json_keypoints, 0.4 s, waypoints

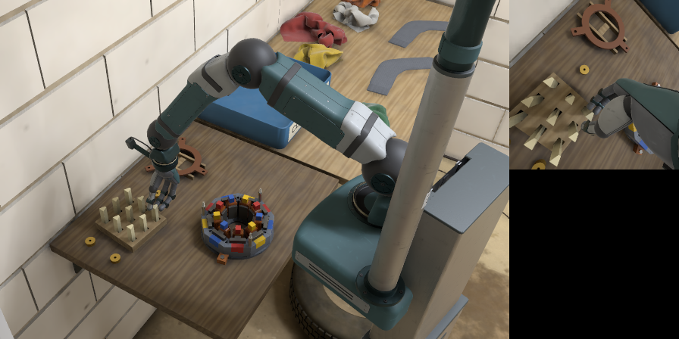R 587 197 76, -9 60 -80, 11 -79 -60, 25, tips 15 27 124, 24 67 126, 6 66 125. Base. Camera -300 812 1214, 48 -55 -68, -72 -70 5
{"arm": {"points": [597.5, 125.3, 172.2, 584.7, 214.4, 89.7, 589.7, 179.2, 62.9], "thumb": [15.2, 27.0, 124.4], "index": [23.9, 66.6, 125.6], "middle": [6.4, 66.4, 124.8]}, "base": [0.0, 0.0, 0.000]}

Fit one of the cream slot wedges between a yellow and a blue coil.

{"arm": {"points": [597.0, 122.9, 168.2, 585.9, 205.4, 80.6, 588.8, 183.4, 63.9], "thumb": [15.3, 33.4, 124.5], "index": [23.9, 56.0, 125.7], "middle": [6.4, 57.3, 125.7]}, "base": [-0.1, 0.0, 0.001]}
